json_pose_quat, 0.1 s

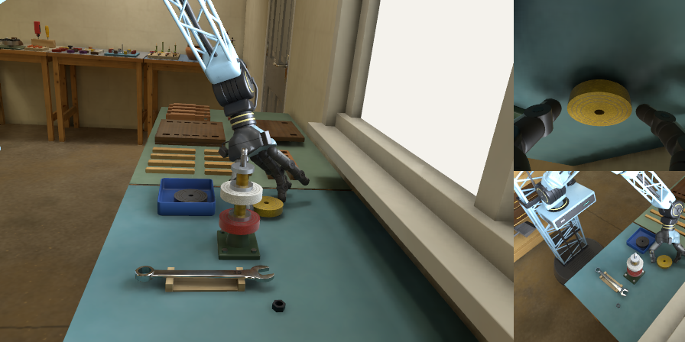R 776 165 33, 30 -36 -88, 76 65 0, 94, tips 0 -60 176, 30 125 157, 0 57 178, -30 125 157. Camera 617 -749 441, 14 93 -34, 99 -12 8
{"arm": {"position": [0.776, 0.165, 0.033], "rotation": [0.219, 0.407, 0.881, -0.102], "gripper": 0.094, "thumb": [0.000, -0.060, 0.176], "index": [0.030, 0.125, 0.157], "middle": [0.000, 0.057, 0.178], "ring": [-0.030, 0.125, 0.157]}}

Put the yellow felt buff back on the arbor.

{"arm": {"position": [0.775, 0.165, 0.031], "rotation": [0.220, 0.408, 0.880, -0.102], "middle": [0.000, 0.058, 0.178]}}
